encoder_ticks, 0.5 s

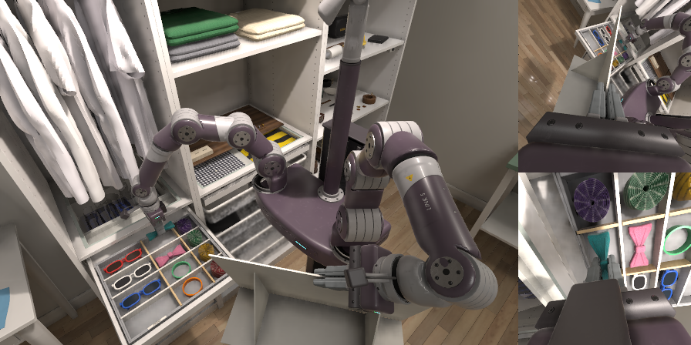R joints 27 36 28 81 0 36 152, 445 -387 81, -1 1 -100, -1 100 1, 16. L joints 50 -10 32 79 -138 -105 -89, 330 285 461, 23 -72 -65, -70 -59 41, 7. Torso joints 805. Base. Camera 598 460 959, -47 -62 -63, -78 63 -4
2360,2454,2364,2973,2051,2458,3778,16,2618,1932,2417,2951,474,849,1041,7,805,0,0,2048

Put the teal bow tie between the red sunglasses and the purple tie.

2354,2485,2361,2945,2048,2451,3786,11,2618,1933,2416,2950,475,846,1042,0,805,0,0,2048
